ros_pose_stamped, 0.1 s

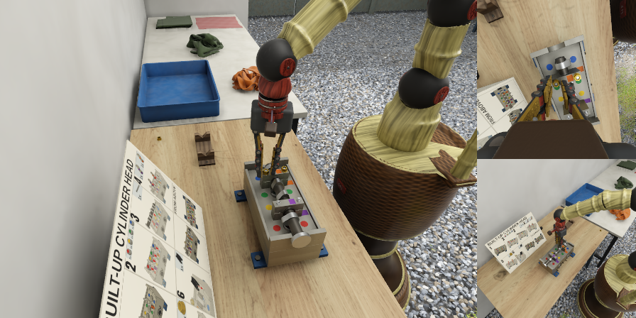R 537 145 160, 0 0 -100, -97 26 0, 21. Base. Camera 722 709 659, -15 -76 -63, -98 18 1
pose: {position: {x: 0.5374, y: 0.1448, z: 0.1600}, orientation: {x: -0.609, y: 0.793, z: 0.000, w: 0.001}}
gripper: {position: 0.0208}
base: {forward: 0.0000, left: 0.0000, turn_left: 0.000}

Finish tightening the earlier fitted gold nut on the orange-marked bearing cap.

pose: {position: {x: 0.5380, y: 0.1454, z: 0.1681}, orientation: {x: -0.725, y: 0.689, z: 0.000, w: 0.000}}
base: {forward: -0.0001, left: 0.0000, turn_left: 0.000}
